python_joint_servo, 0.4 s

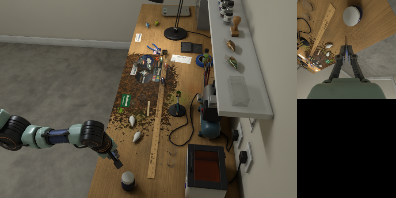R joints -87 31 77 19 -99 45, -50 551 146, -32 16 -93, 67 -66 -34, 6. Torso joints 607. Base. Camera 597 781 1088, -72 -10 -69, -14 99 -1
arm.servo_j([-1.524, 0.543, 1.343, 0.335, -1.722, 0.790])
arm.gripper.move(0.006)
torso.move(0.607)
base.move(0.000, 0.000, 0.000)

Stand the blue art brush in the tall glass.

arm.servo_j([-1.611, 0.545, 1.444, 0.271, -1.684, 0.604])
arm.gripper.move(0.000)
